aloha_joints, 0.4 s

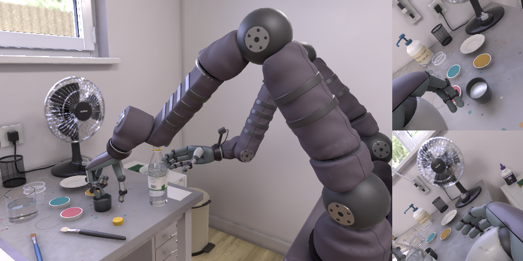R joints -30 40 -17 127 -23 -57 81, 617 65 111, 21 94 -26, 98 -22 0, 100, tips 15 -16 140, 21 100 141, 4 99 140, -12 100 136, -27 102 120. L joints -17 24 -26 111 -55 11 51, 654 315 84, 0 0 -100, -98 -17 0, 60, tips 15 -4 139, 24 -79 140, 6 -79 140, -9 -32 70, -22 -32 63. Torso joints 379. Camera 27 782 452, 56 -80 -23, -82 -57 1
[-0.289, 0.425, -0.449, 1.940, -0.957, 0.198, 0.886, 0.53, 0.015, -0.004, 0.139, 0.024, -0.079, 0.140, 0.006, -0.079, 0.140, -0.009, -0.032, 0.070, -0.022, -0.032, 0.063, -0.529, 0.706, -0.288, 2.216, -0.403, -0.988, 1.405, 0.88, 0.015, -0.016, 0.140, 0.021, 0.100, 0.141, 0.004, 0.099, 0.140, -0.012, 0.100, 0.136, -0.027, 0.102, 0.120, 0.379]

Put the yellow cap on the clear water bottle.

[-0.492, 0.475, -0.714, 2.042, -1.015, 0.049, 1.004, 0.41, 0.015, -0.015, 0.139, 0.024, -0.072, 0.140, 0.006, -0.072, 0.140, -0.009, -0.032, 0.069, -0.022, -0.032, 0.061, -0.603, 0.720, -0.251, 2.202, -0.282, -0.959, 1.360, 0.75, 0.015, -0.008, 0.140, 0.021, 0.091, 0.141, 0.004, 0.090, 0.140, -0.012, 0.091, 0.136, -0.027, 0.094, 0.121, 0.379]
